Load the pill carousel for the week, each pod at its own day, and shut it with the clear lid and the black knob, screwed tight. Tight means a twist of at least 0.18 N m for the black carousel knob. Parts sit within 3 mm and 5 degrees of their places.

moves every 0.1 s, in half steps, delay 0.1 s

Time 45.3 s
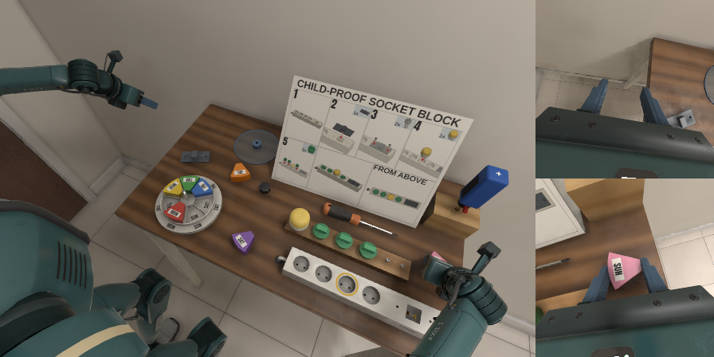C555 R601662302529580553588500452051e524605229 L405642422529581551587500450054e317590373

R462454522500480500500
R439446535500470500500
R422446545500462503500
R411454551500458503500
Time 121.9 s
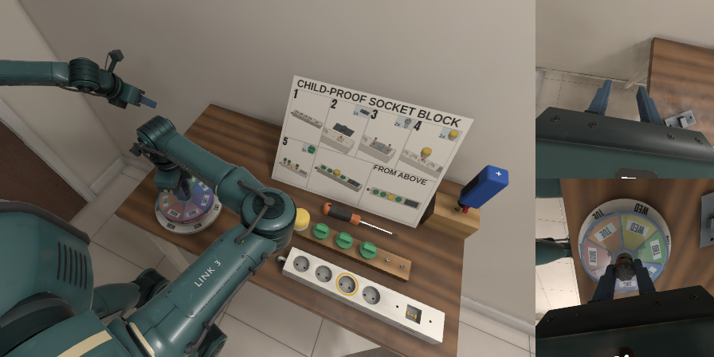C555 R442652347500600500520500598031e499596297 L405642422528581551587501451042e319581374

R500500500500610500500
R500500500500608500500
R500500503500610500500
R500500503500610500500
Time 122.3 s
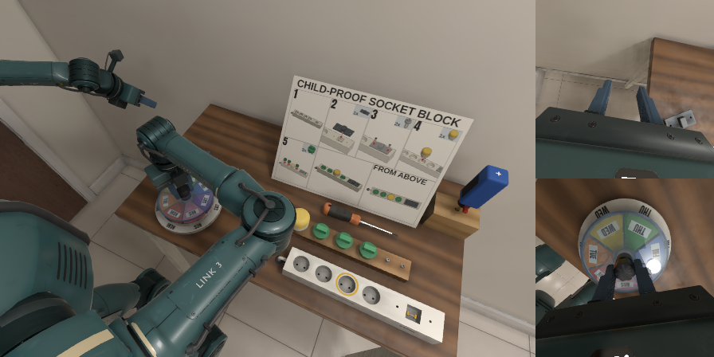C555 R442652347500600500590500544031e499599297 L405642423528581551587501451042e319581374

R500500503500610500500
R501500502500608500500
R501500502500604500500
R501500502499580498500
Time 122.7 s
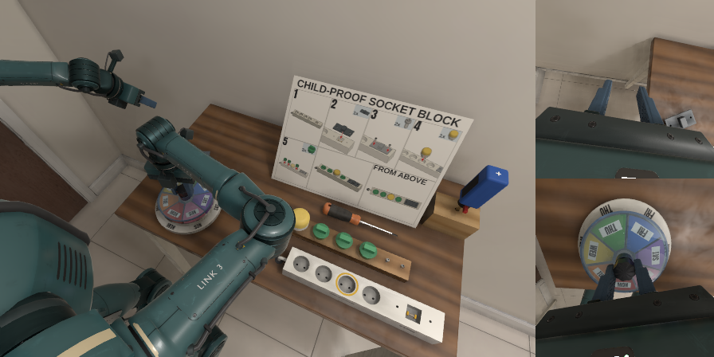C555 R442652347499600500594501467031e498602296 L405642423528581551587501451042e319581374

R502500503499552498500
R502500503500538500500e496510501
R502500503500534500500
R502500503499534498500
